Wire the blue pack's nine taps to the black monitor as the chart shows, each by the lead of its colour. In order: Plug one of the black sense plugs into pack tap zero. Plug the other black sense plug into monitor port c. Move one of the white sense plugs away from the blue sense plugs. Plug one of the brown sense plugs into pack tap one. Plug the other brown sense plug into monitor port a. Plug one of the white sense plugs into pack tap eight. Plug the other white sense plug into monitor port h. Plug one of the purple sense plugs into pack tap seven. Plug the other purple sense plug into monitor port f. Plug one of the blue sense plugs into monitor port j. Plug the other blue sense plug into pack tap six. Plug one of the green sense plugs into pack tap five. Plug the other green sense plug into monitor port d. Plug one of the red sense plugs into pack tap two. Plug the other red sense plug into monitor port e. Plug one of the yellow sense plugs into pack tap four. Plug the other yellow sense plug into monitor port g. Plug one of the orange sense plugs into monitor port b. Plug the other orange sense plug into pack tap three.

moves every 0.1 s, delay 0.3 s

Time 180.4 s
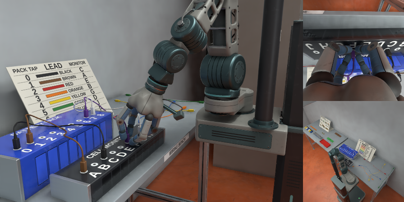C513 R484571439458590513413465465022t500482656i520500656m500523658r477500658e550462460

R500474501t500499500
R499466502t500498499i504500499m500505500r495500500
R499460506500499499500t500489498i514500499m500515500r485500500
R499457512501499497500t500488499i514500500
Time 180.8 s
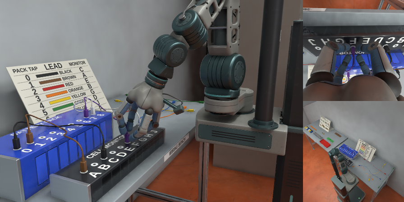C513 R484566439458590513413465465031t500473659i524500658m500523657r476500657e552461462

R500455521501497495500
R501456529501495492500
R503462538502493490500
R503470544503491488500
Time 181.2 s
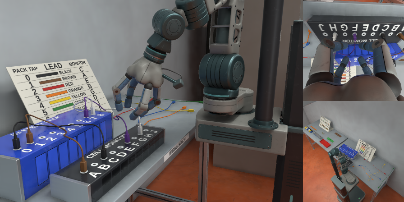C513 R483549443460591512413467463053t500463657i536500657m500536657r464500657e560461472

R503478550503491486500
R503484554502491486500e499502507
R503489556501492487500
R503492556501492488500
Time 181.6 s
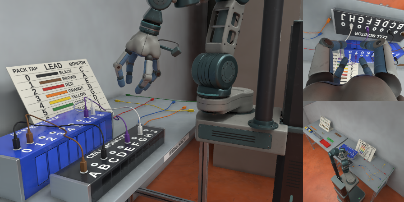C513 R485534459473596511414481452058t500461658i538500658m500538657r462500657e565464482

R503496557501492488500
R503498557501491489500
R503499557501491490500
R503500557500492490500
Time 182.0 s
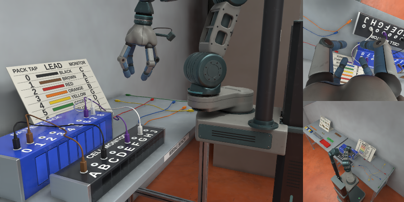C513 R487529482489599509419497441058t500461658i538500658m500538657r462500657e565465486

R504502557500492491500
R505504557501492492500
R508506557501492493500
R510507556501491493500
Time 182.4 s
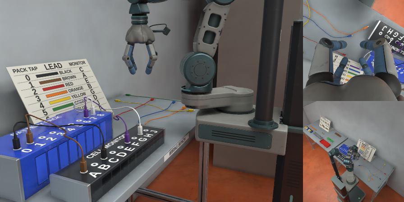C513 R489528506502600508428507431058t500461658i538500658m500538657r462500657e557464489

R513509555502491493500
R514510554503491493500e482498515
R516510554503491494500e484498515
R517510554504491494500
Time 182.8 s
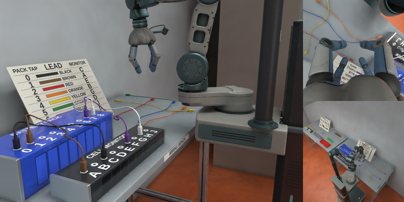C513 R493530530511599509439514422058t500461658i538500658m500538657r462500657e549462495

R519510554504491494500
R520510552505490494500
R521511551505489493500
R521511551506489493500
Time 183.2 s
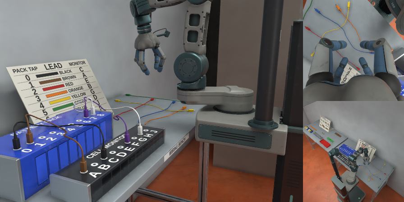C513 R500534553518597514451522415058t500461658i538500658m500538657r462500657e542461503

R522511552507489493500
R523510551507488492500
R523511550508487491500
R522513549509486490500
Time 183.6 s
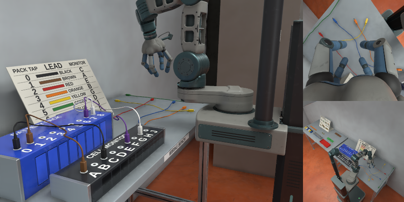C513 R509539575524594524467531411058t500461658i538500658m500538657r462500657e539461511

R520518547509485488500
R518523545510483487500
R516530541510481485500
R514537535510481484500
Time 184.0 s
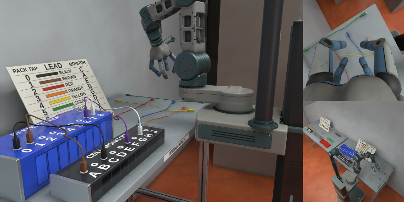C513 R519544596531587538490543410058t500461658i538500658m500538657r462500657e537461520

R510542528509482485500
R508545521507483487500
R508541514504486491500
R507536509502490494500
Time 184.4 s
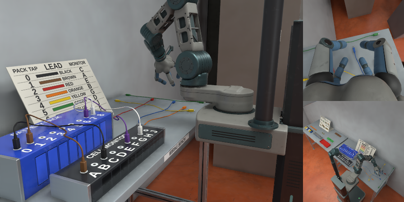C513 R526557613537573557523553418058t500461658i538500658m500538657r462500657e530463532

R505528505501494497500
R504522503501496499500
R503514501
R502508500500498499500
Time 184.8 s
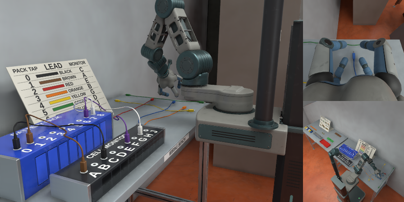C513 R529573619535566567543552426058t500461658i538500658m500538657r462500657e519469545

R501504500
hold
hold
hold
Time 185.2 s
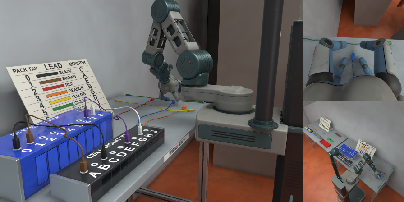C513 R530579620533565568546552428058t500461658i538500658m500538657r462500657e515473550

Rt500511500i489500500m500490500r510500500
R500501500t500512500i487500500m500488500r512500500
R500502500t500512500m500488500r512500500
R500502500t500504499i494500498m500495499r506500499
R501502500500501500500t500510496i484500493m500485494r516500494
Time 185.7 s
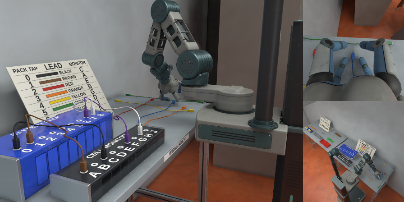C513 R530579620533565568546552428050t500466658i534500658m500535657r465500657e514474551

Rt500503499i495500498m500495498r505500498
R500502500t500508497i488500495m500488495r511500495
R500502500t500495502i507500503m500506503r494500503
R500505500t500501500i499500500m500499500r502500500
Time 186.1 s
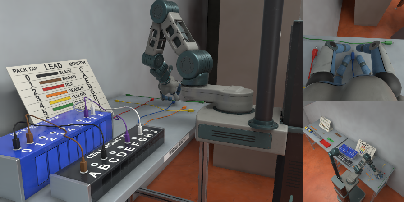C513 R531580620534565568546552428025t500477656i521500655m500522655r479500655e514474551

R500509500t500495503i508500504m500507504r493500504
R500511500
R500510500t500502501i500500502m500500502r500500502
R500507499t500505500m500497501r503500501
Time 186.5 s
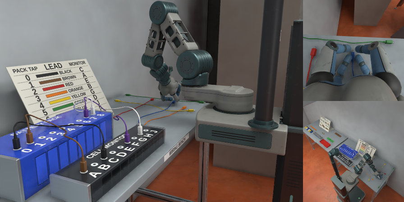C513 R531581620534565568546552428024t500477656i520500655m500521655r480500655e513475552

R500505499
Rt500505500i496500500m500502501r498500501
Rt500505500i496500500
Rt500505500i496500500
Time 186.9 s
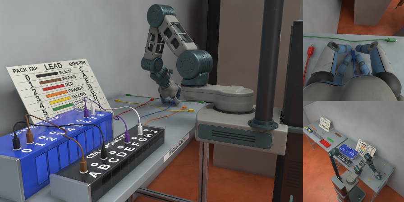C513 R531585620534565568546552428022t500479657i521500657m500520657r481500657e510478554

Rt500505500i496500500
Rt500505500i496500500r497500501
Rt500505500i496500500
Rt500505500i496500500
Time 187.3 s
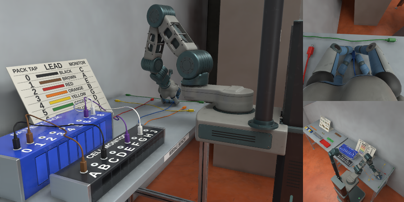C513 R531585620534565568546552428016t500485657i517500657m500520657r481500656e510478554

Rt500505500i496500500
Rt500505500i495500500
R500502500i494500500
Ri493500499
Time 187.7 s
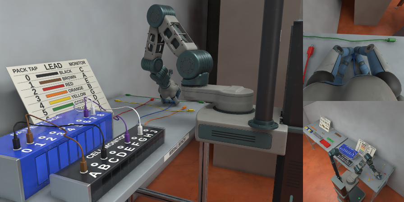C513 R531585620534565568546552428011t500490658i513500658m500520657r481500656e510478554

Rt500505497i495500497m500499500r501500500
Rt500512493i484500490m500488495r511500495
Rt500519488i473500482m500477488r522500488
R500499501t500524483i466500474m500469480r530500480
R501496501t500523484r529500481
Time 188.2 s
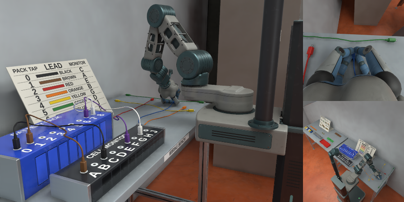C513 R531585620534565568546552428009t500492659i512500659m500520657r481500656e510478554

R500491500m500471481
R500486500
R500484500
R500485500
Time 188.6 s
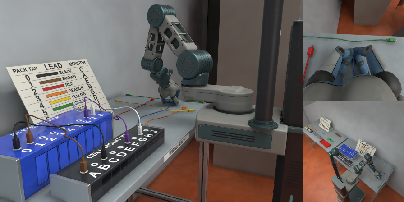C513 R531584620534565568546552428003t500495657i511500658m500518656r483500655e511478554

R500491500
hold
hold
R497495500501501501500
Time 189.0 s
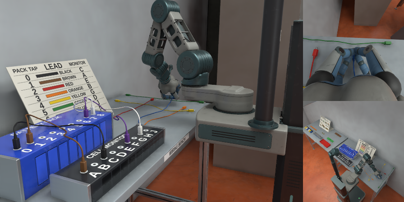C513 R531578620534565568546552428003t500495657i511500658m500518656r483500655e515473550

R493489498501502502500
R488479494501504503500
R482470491501506505500
R477461488501509509500e515484464
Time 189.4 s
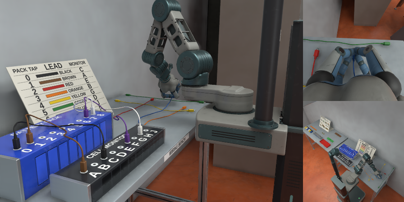C513 R530577620534565568545552428003t500495657i511500658m500518656r483500655e516472549

R476456485501511513500
R476453483501511517500
R477452484500511520500
R479451485499510521500
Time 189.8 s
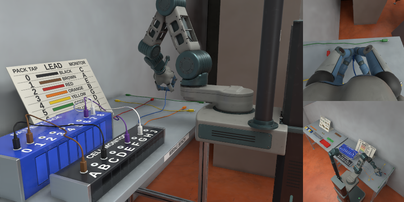C513 R523565616534567566534557425003t500495657i511500658m500517656r483500655e521467538

R480450485499508521500
R482450485499506522500
R484449485498505522500
R487448486497504521500
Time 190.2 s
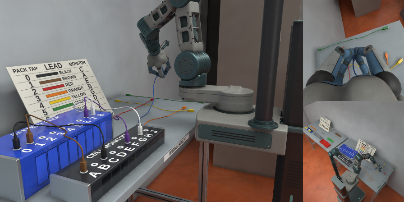C513 R513544609524575562505563422003t500495657i511500658m500518656r483500655e534461523

R489447486497503521500
R492447486497501521500
R494447486496500522500
R496447486496500522500
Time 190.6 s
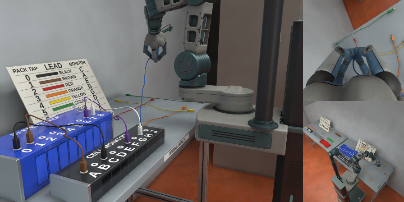C513 R505522602504581559480559421003t500495657i511500658m500518656r483500655e547462512

R497447486496500522500
R496447484496499522500
R496447483495499522500
R494449482494499523500
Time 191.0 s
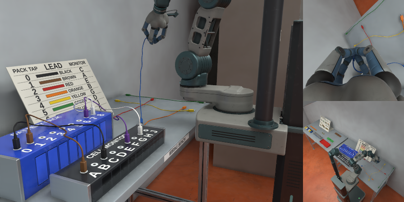C513 R502500596479580556462546419003t500495657i511500658m500518656r483500655e558465506

R491452479492498524500
R484460476489498523500
R478471473485500520500
R472492470483502514500
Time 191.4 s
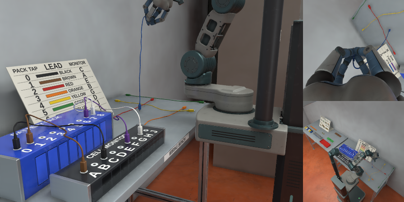C513 R499477588453572551451527417003t500495657i511500658m500518656r483500655e572468512

R471512470482503509500
R475529471482504503500e501499521
R508494508505499498500e499500494
Re499500486
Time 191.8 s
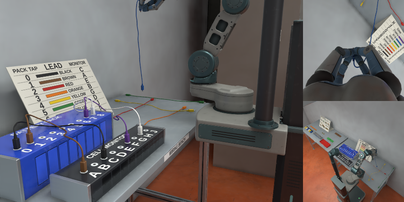C513 R490466576434565538447496415003t500495657i511500658m500518656r483500655e581468525

hold
R499501501500500500500
hold
R500500498499500501500
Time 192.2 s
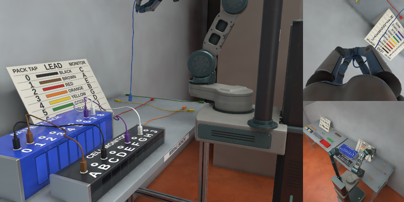C513 R489466575434566537447493416003t500495657i511500658m500518656r484500655e581468526

R498504490497500503500
R493511481493501504500
R488524475489503502500
R485537474486506498500
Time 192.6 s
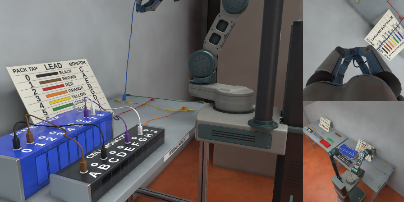C513 R488466574434565536447493416003t500495657i511500658m500518656r484500655e582468526

R484544474486507494500
R486545471488507493500
R489544468490506493500
R491542466491506493500
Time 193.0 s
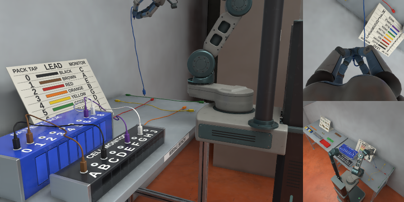C513 R484476565433569530443479420003t500495657i511500658m500518656r484500655e583470527

R492539463492506493500
R492536460493506494500e486501495
R494534457495506494500e485501497
R495533455495505495500e485500496
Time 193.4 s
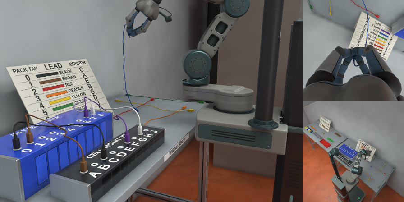C513 R479496552443579524433473430003t500495657i511500658m500518656r484500655e579471525

R497530453496505496500e486500494
R499528452497506497500e485500494
R501526451497506498500
R503525451498505498500
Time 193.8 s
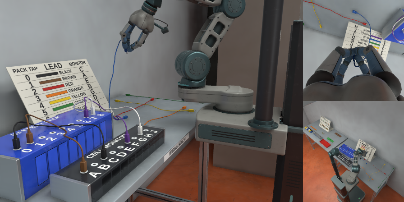C513 R476511533452585521426473439003t500495657i511500658m500518656r484500655e573472523

R505524451498505499500
R508524450498505500500
R510524450499505501500
R512522453499504502500
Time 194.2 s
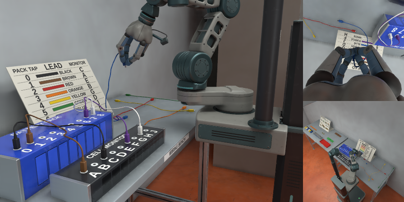C513 R476523513456587522420473447003t500495657i511500658m500518656r484500655e567472520

R510517465499503502500
R507512478499502502500
R505509485499502502500e492498496
R505508485500502501500e476495506
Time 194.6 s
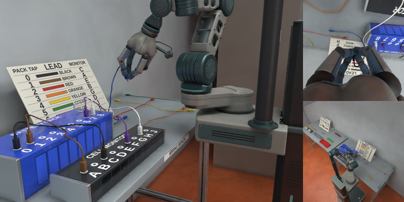C513 R480533491456587524417471453003t500495657i511500658m500518656r484500655e561470514

R505508485500502501500e462491511
R504509485500502501500e460488508
R507513481500502503500e463486498
R511519477500502505500e471487485
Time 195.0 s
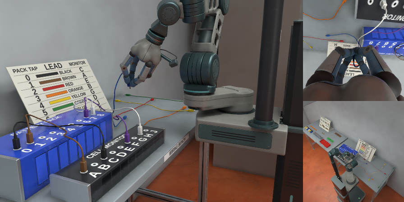C513 R483537483454585526416468456003t500495657i511500658m500518656r484500655e555469513

R512522475500502505500e482489475
R514527476500502505500e490491468
R517533479500502506500
R517533486499501506500
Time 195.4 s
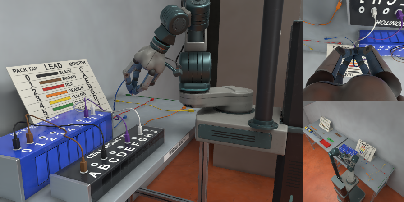C513 R485543475451583528416464459003t500495657i511500658m500518656r484500655e540463511

R516529491499499504500
R512522497499499502500
R509517499499500501500
R506512499
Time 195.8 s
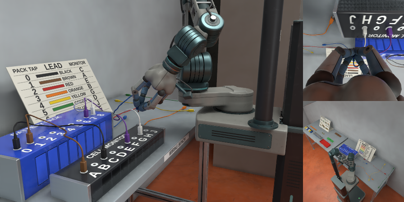C513 R492556466444577530419457461003t500495657i511500658m500518656r484500655e537461495

R504507500
R502503501500499500500
hold
hold
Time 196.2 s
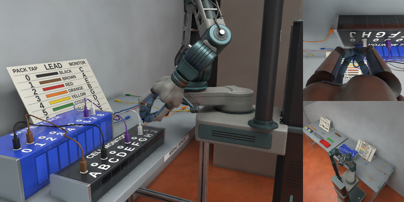C513 R496564465442576530420454461003t500495657i511500658m500518656r484500655e539462488

hold
R501502500499501499500
R502504500e502503502
R501505500499500498500
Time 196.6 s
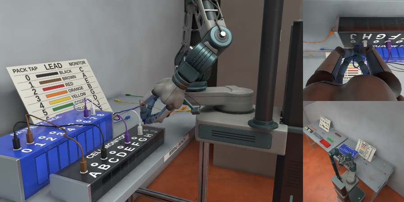C513 R496565465442576529421454460003t500495657i511500658m500518656r484500655e540462488

R502505501
R502505500499500498500
R501505499
R500505500
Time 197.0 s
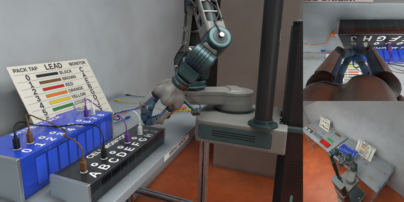C513 R497567466443577529419455462003t500495657i511500658m500518656r484500655e540463488

R500505500
R500504500e502504500
R500504501e503504501
R500503501e502503501
